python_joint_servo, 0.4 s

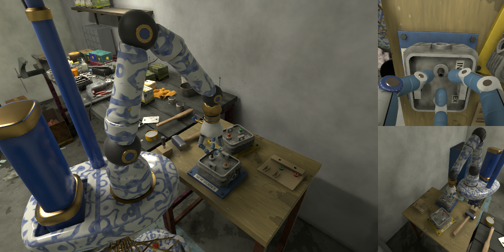R joints -18 13 -6 130 3 36 11, 391 70 115, 1 1 -100, 100 -3 1, 24, tips 0 -20 147, 17 10 147, -18 10 146. Torso joints 544. Base. Camera 111 -560 708, 23 79 -56, 95 -31 -5
arm.servo_j([-0.306, 0.234, -0.109, 2.269, 0.050, 0.628, 0.187])
arm.gripper.move(0.024)
arm.move_thumb(0.000, -0.020, 0.147)
arm.move_index(0.017, 0.010, 0.147)
arm.move_middle(-0.018, 0.010, 0.146)
torso.move(0.544)
base.move(0.000, 0.000, 0.000)

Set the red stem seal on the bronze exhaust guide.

arm.servo_j([-0.308, 0.223, -0.109, 2.264, 0.046, 0.648, 0.190])
arm.gripper.move(0.028)
arm.move_thumb(0.000, -0.023, 0.148)
arm.move_index(0.020, 0.011, 0.148)
arm.move_middle(-0.020, 0.011, 0.147)
